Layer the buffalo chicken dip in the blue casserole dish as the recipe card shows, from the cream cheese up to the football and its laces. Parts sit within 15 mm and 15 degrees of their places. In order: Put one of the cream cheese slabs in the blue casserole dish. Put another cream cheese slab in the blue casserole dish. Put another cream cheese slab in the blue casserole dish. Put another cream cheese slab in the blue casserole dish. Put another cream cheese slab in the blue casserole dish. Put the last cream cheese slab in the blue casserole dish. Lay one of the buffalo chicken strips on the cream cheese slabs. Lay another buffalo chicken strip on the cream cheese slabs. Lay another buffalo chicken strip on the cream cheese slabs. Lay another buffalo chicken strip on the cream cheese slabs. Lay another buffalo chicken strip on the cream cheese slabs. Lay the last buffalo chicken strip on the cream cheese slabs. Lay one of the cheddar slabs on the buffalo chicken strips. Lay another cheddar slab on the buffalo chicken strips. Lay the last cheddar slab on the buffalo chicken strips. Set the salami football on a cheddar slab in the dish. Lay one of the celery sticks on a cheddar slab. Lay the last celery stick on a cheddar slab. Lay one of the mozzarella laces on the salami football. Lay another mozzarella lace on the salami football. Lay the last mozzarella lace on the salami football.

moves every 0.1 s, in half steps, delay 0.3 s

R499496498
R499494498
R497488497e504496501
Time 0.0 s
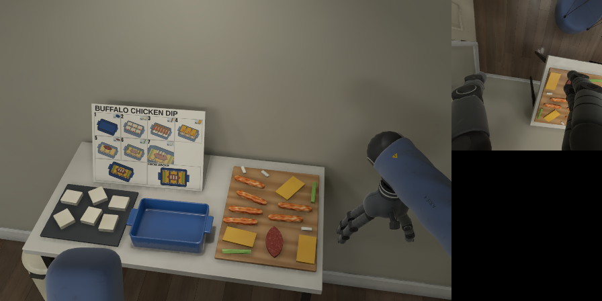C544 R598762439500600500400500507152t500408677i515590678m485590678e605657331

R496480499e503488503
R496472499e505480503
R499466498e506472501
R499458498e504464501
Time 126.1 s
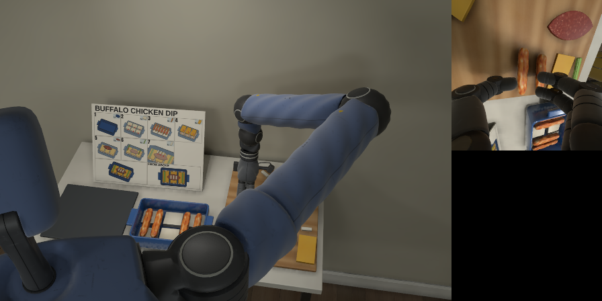C544 R515814512495596474482474405033t500472659i515527661m485527660e577675462

R497510495
R497524497
R497536497
R497544497t500505500i500496500m500496500
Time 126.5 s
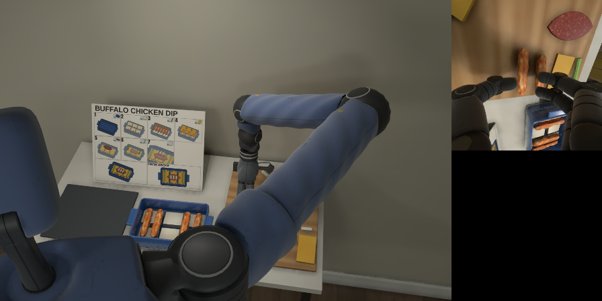C544 R515814512495597474483474405033t500472659i515527661m485527660e577675462

R497536495502498500500t500506500i500494500m500495500
R497522497m500495500
R499508498t500503500i500494500m500495500
Rt500502500i500499500m500495500
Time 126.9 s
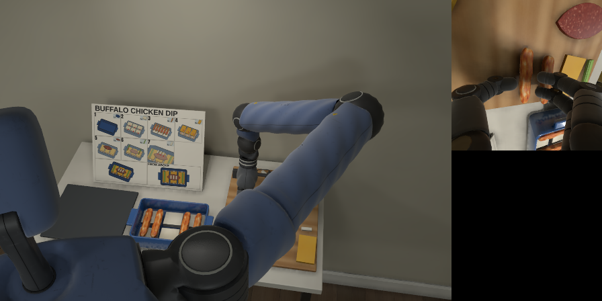C544 R514823512495596474483473405030t500474659i515526661m485526660e575679464

Rt500502500m500498500
Rt500499499i500498499m500499499
Rt500501498i500496498m500498498
hold
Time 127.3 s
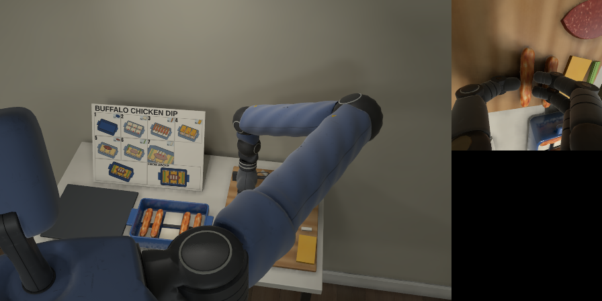C544 R514825512495597475483475405021t500478659i515521660m485521661e574680464

R499498498i500497499m500498499
R499496498i500498500
R499490498
R497482497500502500500
R489462495500506498500i500497500m500498500
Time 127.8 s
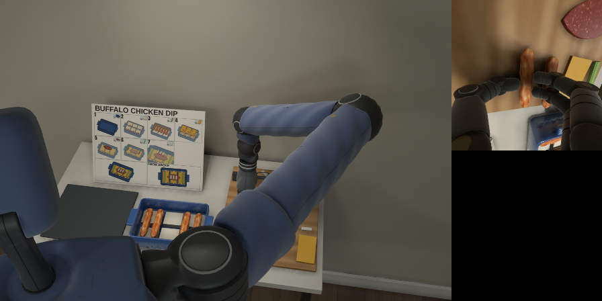C544 R514825512495597475483474405021t500477658i515520659m485520659e574680464

R479446493502512499500t500502500i500497499m500497500
R464444488502522499500t500503500i500497499e510482494
R452454485502532499500t500501502i500498501m500499501e508488494
R444466485502536500500t500504501i500496501m500496501e505498497
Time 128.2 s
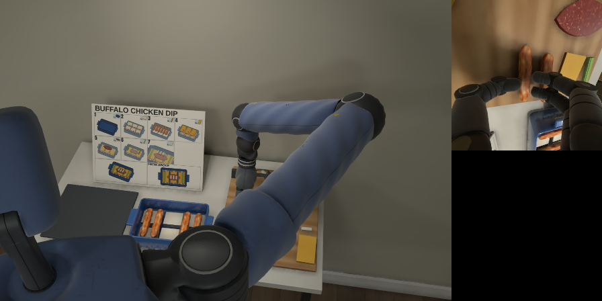C544 R512820512495597475480475405018t500478657i515518660m485519659e575679463

R444476485502536500500t500504501i500496501
R446484485502534499500t500505500i500495500m500495500
R467490490502520500500t500504500i500495500m500495500
R489496493500506500500t500504500i500495500m500495500
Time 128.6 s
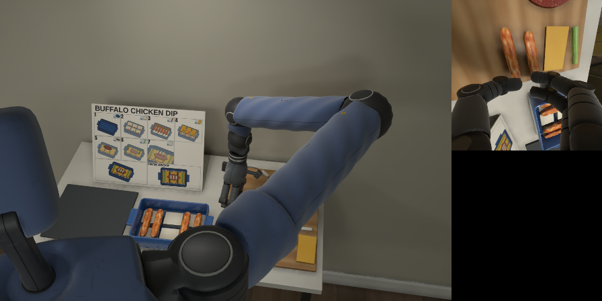C544 R502811509490597479458477412012t500481659i515515660m485516660e578676461

Rt500504500i500495500m500495500
Rt500504500m500496500
Rt500504500m500497500
R506496499502494500500t500501499i500498499m500498499
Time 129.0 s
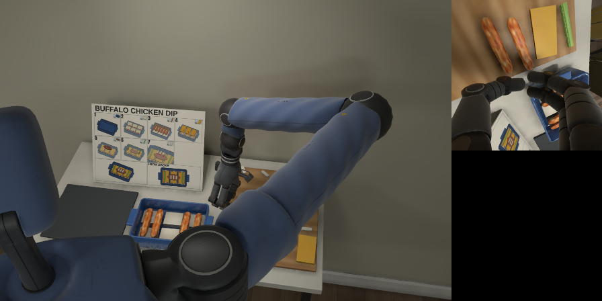C544 R496810508489598482447479418001t500487659i515509660m485510660e578676461

R516494504502486500500t500503498i500496498m500497498
R529498509502478499500t500499499i500500499m500501499
R539504511502470499500t500490501i500511500m500510500
R541508509504468499500t500483502i500515500m500518501
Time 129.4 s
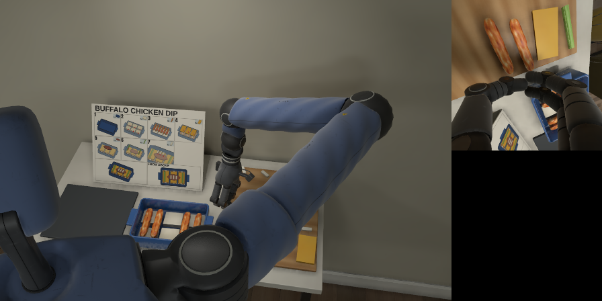C544 R498810508489598482450479416000t500490658i515506660m485507660e579676461

R540510511504468499500t500484502i500518501m500518501
R535508510502472499500i500513501
R527506506503478497500t500496500
R516502504502488499500
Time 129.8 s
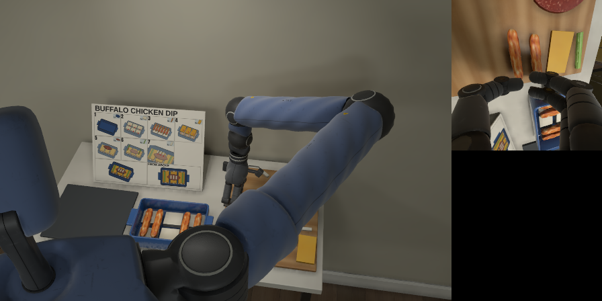C544 R506811511493598482469481407015t500479659i515516659m485517660e579675460

Rt500500499
Rt500500499
hold
R499498498
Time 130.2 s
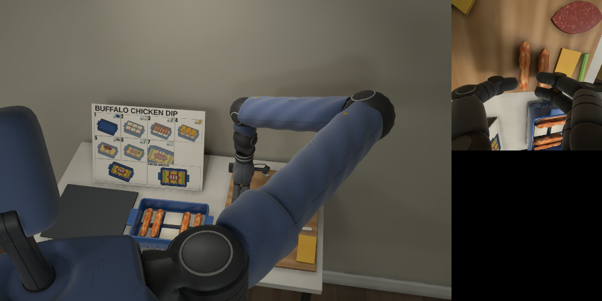C544 R511813513496598482482482403031t500473659i515526660m485526660e579675460

R499508498500498498500
R497522497e488508507
R495536497e486512509
R495544497t500502500i500497500m500497500
R497538497t500505500i500495500m500495500
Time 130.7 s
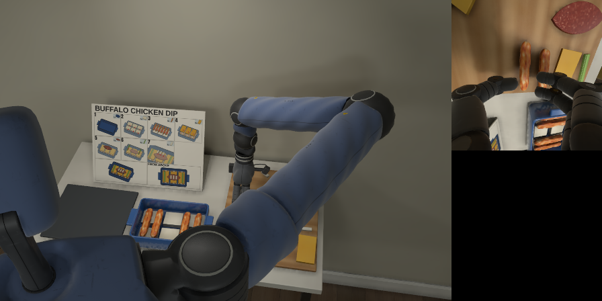C544 R511814513497598483482482403031t500473658i515526660m485526660e579676460

R499522498502500500500i500495500m500495500
R499510496t500504500i500495500m500495500
Rt500503500i500499500m500499500
Rt500499500m500501500
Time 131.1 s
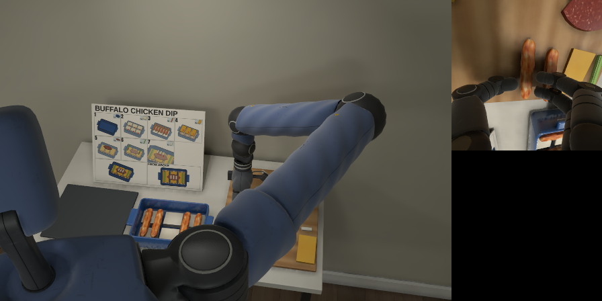C544 R511823513498598482483482403027t500475658i515524660m485524660e575679463

Rt500500498i500498499m500498499
hold
Rt500502499i500497499m500497499
R500496498i500498500m500498500
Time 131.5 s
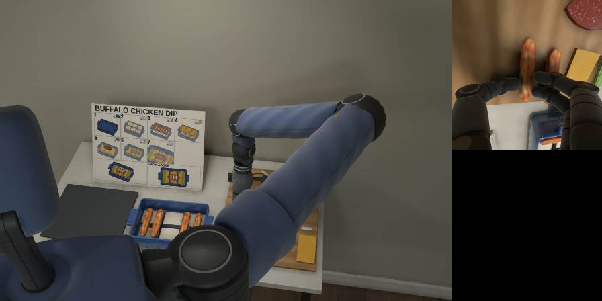C544 R511825513497599483483483403021t500477659i515521660m485521660e576680463

R500494498
R499490498i500498500
R499484498m500498499
R497462497500502500500t500502499m500498499
R495440497500504500500t500503499i500497499m500497499
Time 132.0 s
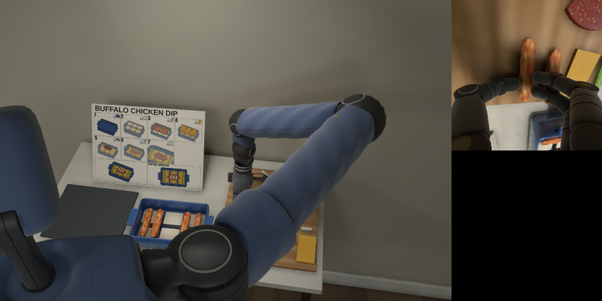C544 R511824513497599483483483403020t500477658i515520660m485520660e576680463

R479426493500514498500
R459424491502526499500t500504499i500496499m500496499e504472499
R449442488500532500500e500486500
R445464487500536500500t500505498i500495498m500495498e495498505
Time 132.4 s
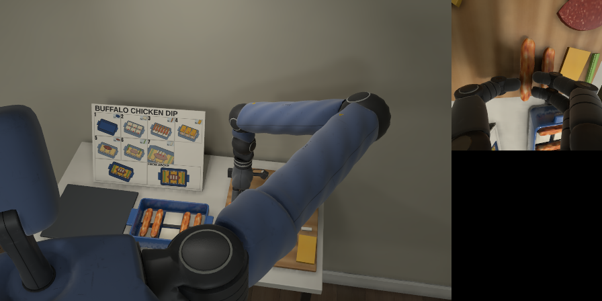C544 R511817513497599483481483403019t500478658i515519660m485519660e578677461

R443484487500538498500t500506497
R443494487500538500500t500507497i500494498m500494498
R444498485502538500500
R442500485502536500500t500508496i500493497
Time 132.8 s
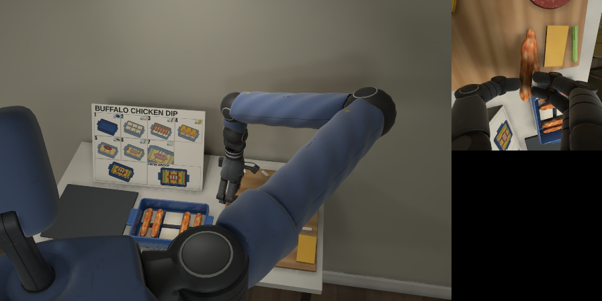C544 R502806511494599485463484409018t500478658i515519660m485519660e579673460

R442500485502536500500t500509496m500493497
R442500485500538500500
R444500485500538498500t500510495i500492496m500492496e477512517
R443500487502538499500e475510519
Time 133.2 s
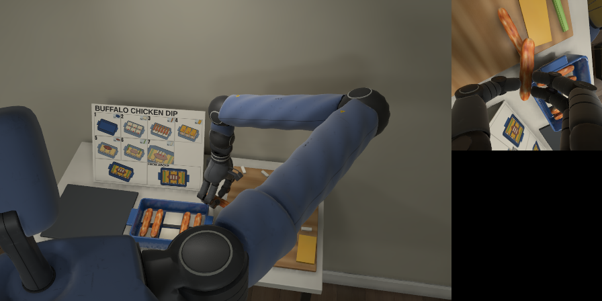C544 R490805509491599489438486423018t500478659i515518660m485518660e576675463

R442500486502538500500e478512515
R444500485500538500500
R442502485500538500500
R444502485500536498500
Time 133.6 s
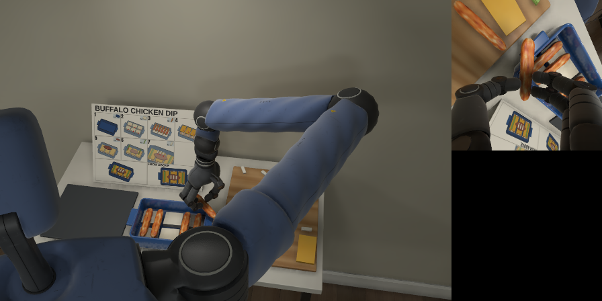C544 R476806506490599493416487447017t500479659i515518660m485518660e571678466

R442500485502536499500
R444500485502538499500
R444500485500538500500e464512521
R443500487500536500500
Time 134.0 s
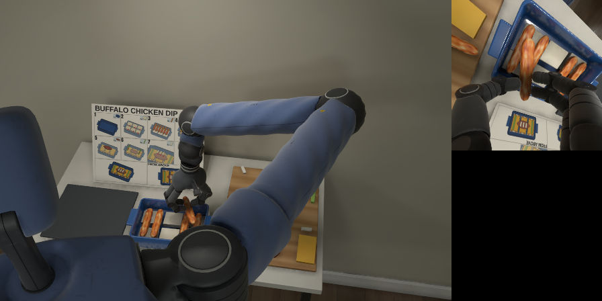C544 R463807504489599496404488474017t500479659i515518660m485518660e565681471

R449500488500532498500
R460500489500526498500
R475498492500514500500
hold
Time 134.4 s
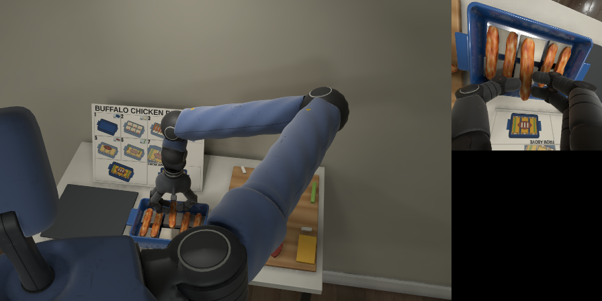C544 R451808501489599500401489502017t500479659i515518660m485518660e556684476

hold
R499512496502500500500
R499526496502502500500
R499538498
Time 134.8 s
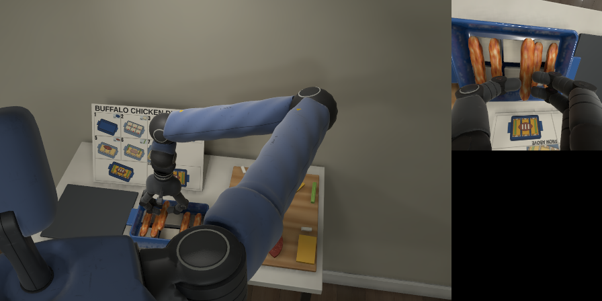C544 R445808500490600501402490515017t500479659i515518660m485518660e552686478

R499542498e494524499
R501536496e496516499
R499522498t500508496i500494497m500494497
Rt500503499i500498499m500498499
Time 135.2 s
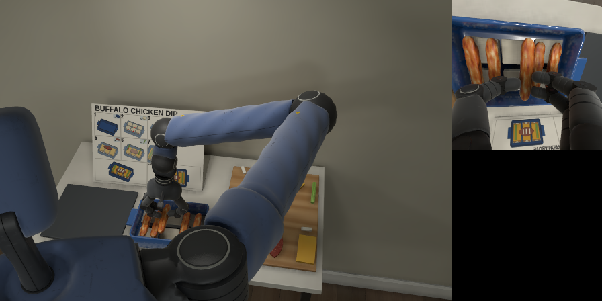C544 R445813500490599502402490515017t500479659i515518660m485518660e551689478

Rt500499500i500501500m500501500
R500494498t500498500i500502500m500502500
Rt500496500i500504500m500504500
Rt500495500i500505500m500505500
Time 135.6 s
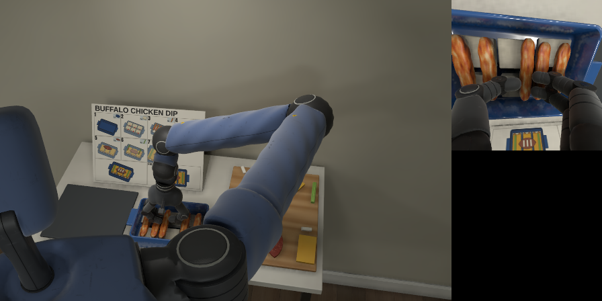C544 R445820500490599502402490515017t500478659i515518660m485518660e550691478

R499498498t500497500
hold
R499496498
R501482496t500501500
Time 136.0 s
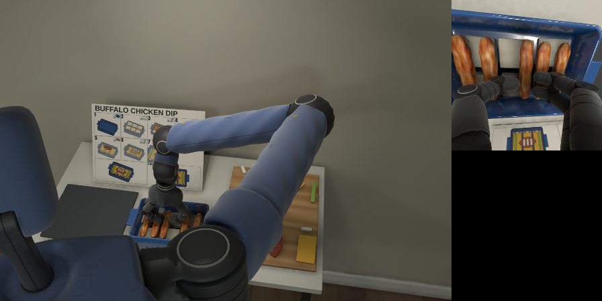C544 R446819500490599502402490515024t500475659i515522661m485522660e550691478

R505466497500502500500
R513446497500508498500
R523432497499516498500t500497500i500503500m500503500
R535446498497526495500
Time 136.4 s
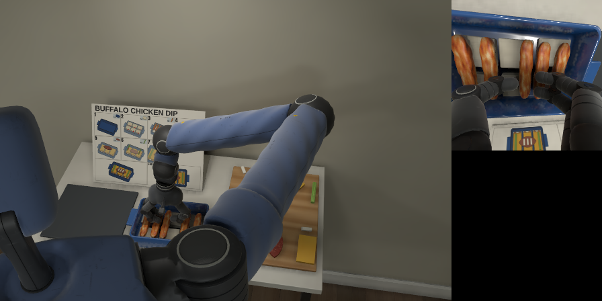C544 R446818500490599502402490515028t500474659i515524661m485524661e551691478

R546470498497532493500e530480486
R549484499497534493500i500501499e528484486
R549492499497536493500
R550496497497536493500
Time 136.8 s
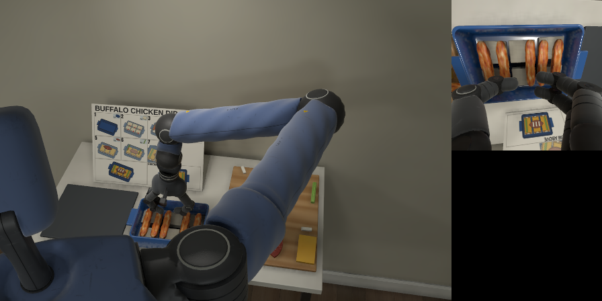C544 R451807500492600502404491527031t500473659i515526661m485526661e556685475

R549498499497536495500
R551500500497536495500
R550502497495536495500
R550502497495536495500
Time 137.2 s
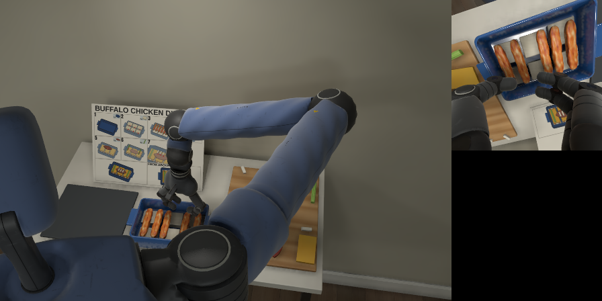C544 R463805500496600502415496552033t500471659i515527660m485527661e562683472

R549502499495534495500
R549500499495534495500e524494483
R549500499495536495500
R549500499497536495500
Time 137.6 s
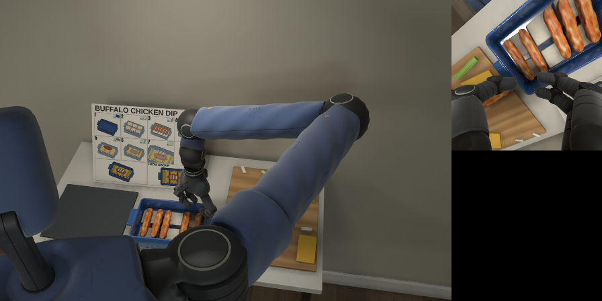C544 R474806500500600499433500574033t500471659i515527660m485527661e569684467

R550502497495536497500
R550502497494534499500
R551502500495534497500
R551502500495536497500
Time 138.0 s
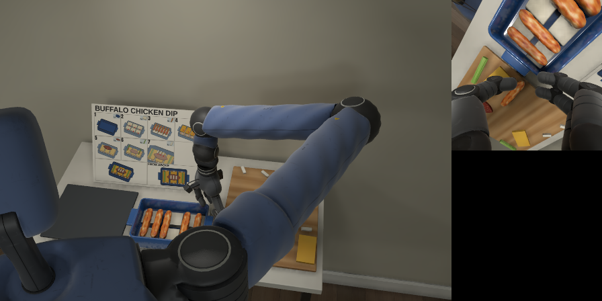C544 R486806500502600496455505589033t500471659i515527660m485527661e575683463

R551504500494536499500
R550510497494536499500e526500475
R550516497494534499500e524500477
R535520498496524499500
